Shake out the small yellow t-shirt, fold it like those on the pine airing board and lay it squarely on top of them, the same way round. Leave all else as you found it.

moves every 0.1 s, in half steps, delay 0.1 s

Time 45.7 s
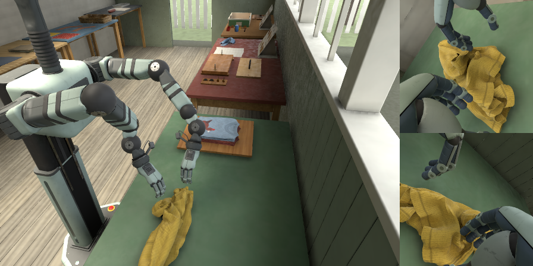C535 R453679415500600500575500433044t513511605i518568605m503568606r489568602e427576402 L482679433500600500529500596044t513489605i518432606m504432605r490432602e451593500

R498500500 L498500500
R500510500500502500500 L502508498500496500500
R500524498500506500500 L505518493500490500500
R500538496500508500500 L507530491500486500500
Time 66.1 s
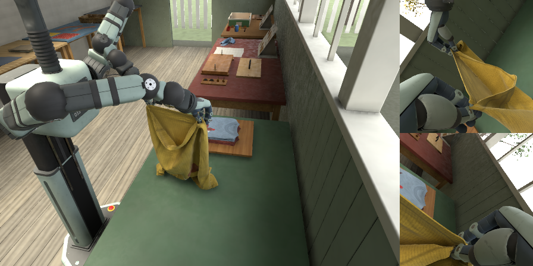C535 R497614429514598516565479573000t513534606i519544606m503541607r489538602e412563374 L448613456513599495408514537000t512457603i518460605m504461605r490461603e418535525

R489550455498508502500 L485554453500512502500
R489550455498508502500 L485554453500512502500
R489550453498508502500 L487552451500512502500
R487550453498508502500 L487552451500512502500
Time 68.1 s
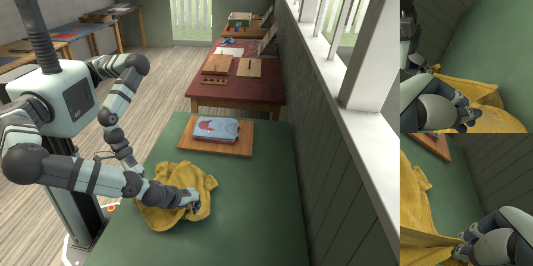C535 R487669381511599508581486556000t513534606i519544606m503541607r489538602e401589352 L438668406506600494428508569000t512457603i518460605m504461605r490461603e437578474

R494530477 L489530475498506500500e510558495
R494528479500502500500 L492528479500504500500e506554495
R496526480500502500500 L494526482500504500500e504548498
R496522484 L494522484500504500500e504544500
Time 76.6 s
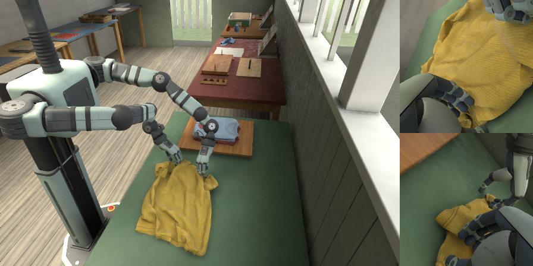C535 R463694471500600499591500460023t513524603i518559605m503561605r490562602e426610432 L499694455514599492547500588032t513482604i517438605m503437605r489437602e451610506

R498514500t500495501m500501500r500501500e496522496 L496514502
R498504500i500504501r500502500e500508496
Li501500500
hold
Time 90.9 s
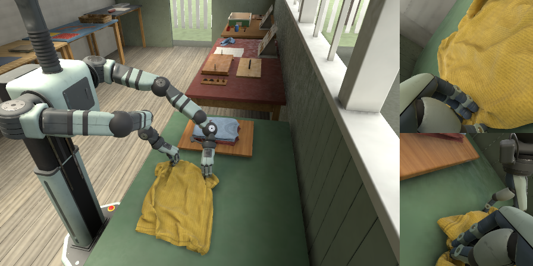C535 R462695471507600499599493486000t513534605i518543606m505542605r489538603e428610423 L500698455500599488510512599015t513478605i518451606m503450606r489448602e450616510

Lt500493499i500507499m500507499r500505500
Lt500493499i500507498m500507499r500505500
Lt500493499i500507498m500506499r500505500
Lt500495500i500504499r500505500
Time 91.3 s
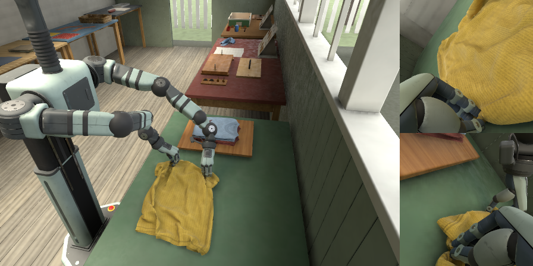C535 R462695471507600499599493486000t513534605i518543606m505542605r489538603e428610423 L500698454500599487510512599001t512471605i518458605m503457605r489454602e450616510

Lt500495500m500499500r500505500
Lt500494500r500506500
Lt500492499
Lt501492498i499505498m501502500
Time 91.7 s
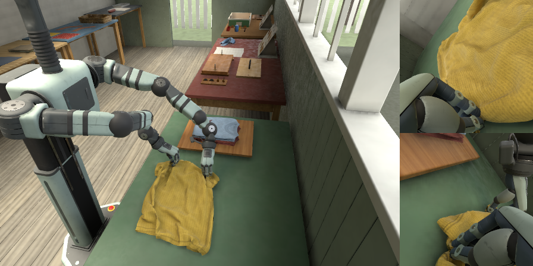C535 R462695471507600499599493486000t513534605i518543606m505542605r489538603e428610423 L500698455500599487510513599000t512469606i518459605m503457605r489460603e450616510

Lt502482493i498512495m501506498
R498498498 Lt504472486i497518491m501509496
Lt504470485i497520490m501509496
Li498516491
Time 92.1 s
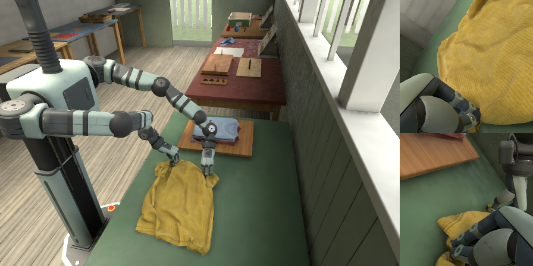C535 R462695471507600499599493486000t513534605i518543606m505542605r489538603e428610423 L500698455500599487510512599000t510462603i518462604m504460604r489462602e450616510

Lt505478488
hold
hold
R498484496500496500500 L492484501500498500500
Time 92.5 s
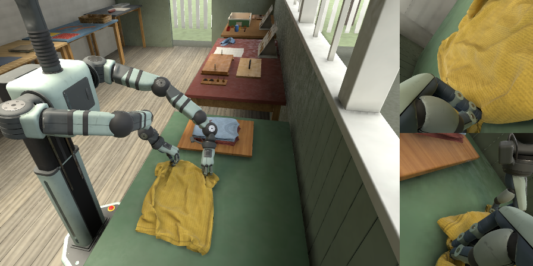C535 R462695471507600499599493486000t513534605i518543606m505542605r489538603e428610423 L501698455501599487510512599000t512461603i518463604m506459605r489462602e450616511

R495468494500490500500 L492462501500496500500
R495454492500486500500 L494442501500494500500
R495448488500486500500e508466463 L492434501502492500500e508454535
R492448485500484500500 L490432503500488500500
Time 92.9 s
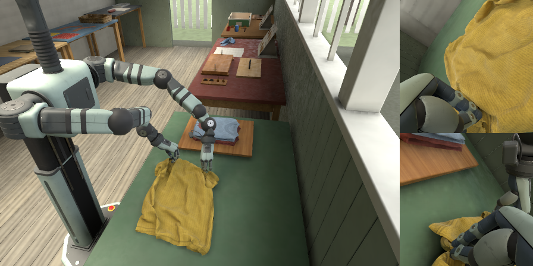C535 R462688470507600499600493494000t513534605i518543606m505542605r489538603e429605420 L500689455501599487507512599000t511461603i518463604m507458606r489462602e451609516

R492450481500482500500 L490438505500488500500
R494458481500484500500 L492448505500488500500i498511494r500496500
R494468482500488500500 L494460503500490500500
R495482490 L496478500t504482490i499509495m497507496
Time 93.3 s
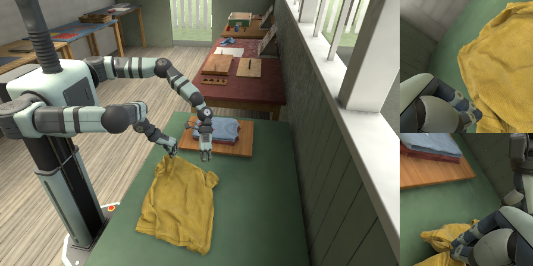C535 R461678466507600500600493506000t513534605i518543606m505542606r489538603e430597411 L499677456502599488498513599000t512461603i518462604m507458606r489461602e452600525

Lt503490495i499505498m497504498
Lt502499498i501500500m497501499
Lt503503500i502498501m499500500
R498498498 Lt502503500i501498501m499499500
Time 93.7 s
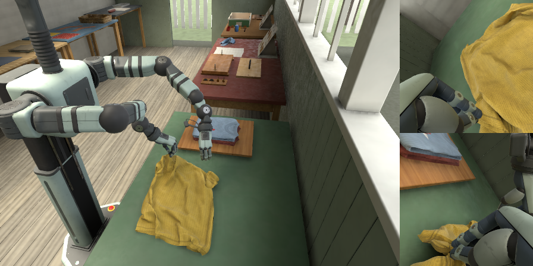C535 R461677466507600500600493507000t513534605i518543606m505542606r489538603e430595409 L499676456502599488496512599000t511462602i518461604m503458606r489458602e451598527

hold
hold
Li501499500
Lt501503500i501498500m500499500r500497500
Lt501514502i501487503m499489502r500491501
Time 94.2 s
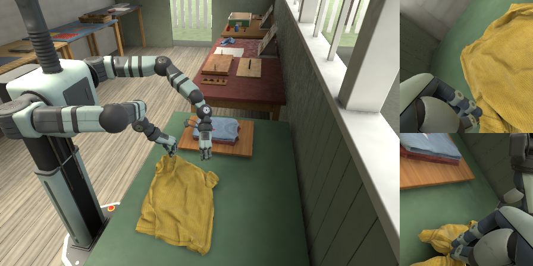C535 R461677466507600500600493507000t513534605i518543606m505543606r489538603e430595409 L499676456502599488496512599000t511464602i519459605m502457606r489458602e451598527

Lt501526502i501472504m500475502r499477501
Lt501529501i501467501m501474500r500472500
Lt501521500i500478500m501483499r501478499
Lt501510499i499489497m501489498
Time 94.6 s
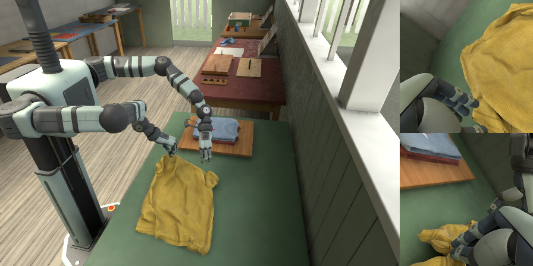C535 R461677466507600500600493507000t512534605i518543606m505543606r489538603e430595409 L499676456502599488497512599034t512485604i520439609m502437608r488439603e451598527

Li498495498m501495499
Lt500501500r500498500
Lr500499500
Lt500499501i499500499
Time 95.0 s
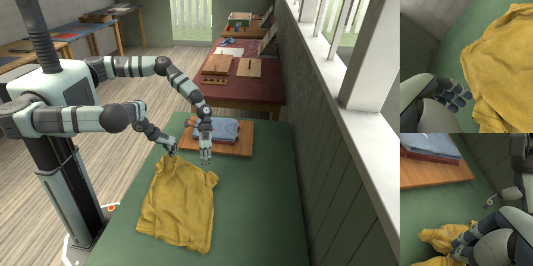C535 R461677466507600500600493507000t512534605i518542606m505543606r489538603e430595409 L499676456502599488497512599055t512495604i518427606m503427606r490427602e451598527

hold
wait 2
R496500496 L498502500500498500500
R495502494500498500500 L502504500502496500500
R495502494500496500500 L504506500502494500500
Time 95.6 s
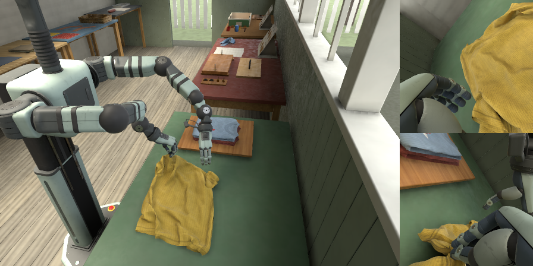C535 R461677465507600500600493507000t512534605i518542606m505543606r489538603e430595409 L499676456502599488495512599054t512494605i518427605m503427606r490427602e451598527

R495502492500496500500 L504508498502492500500
R493502491500496500500 L506510497502490500500
R493502491500496500500 L506510497502490500500
R493502491500496500500 L506510497502490500500
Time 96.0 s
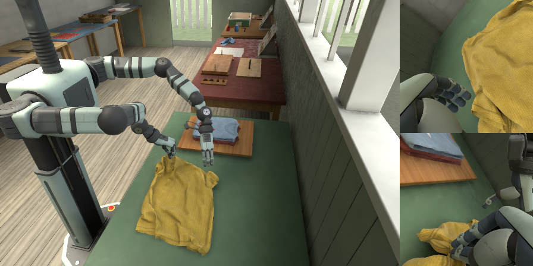C535 R460678464507600500599493510000t512534605i518543606m505542605r489538603e430595406 L501678456503599490489511599054t512494605i518427605m503427606r490427602e452600526

R493504491500494500500 L506510497502490500500
R493504489500494500500 L506508497502492500500
R491504489500494500500 L506508497502492500500
R491504491 L504506500500492500500
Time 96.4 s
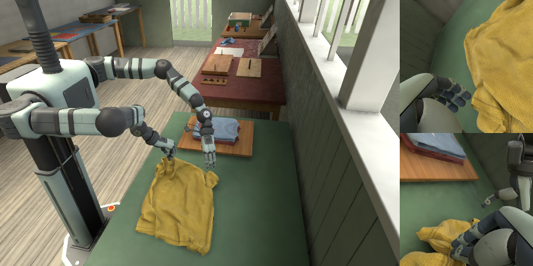C535 R460679462507600501599493514000t512534605i518543606m505543606r489538603e430595403 L503681456503600491483509598054t512494605i518427605m503427606r490427602e452601525

R493502491500496500500 L502508500500494500500
R493502491500494500500 L502526498
R493502491502494500500 L502546496
R495504490502496500500 L500556496
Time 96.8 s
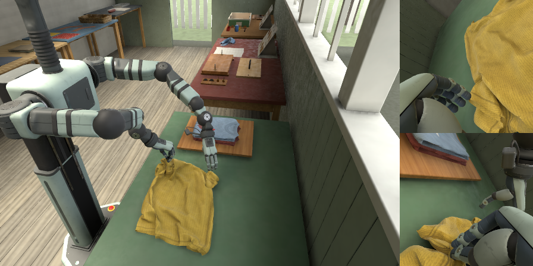C535 R458680460507600501598493518000t512534605i518543606m505543606r489538603e430595400 L504685456503600491479509597054t512494605i518427605m503427606r490427602e452604523

R495504492500496500500 L498554498
R493502495 L496546500
R494500497500498500500 L496534500
L496516498
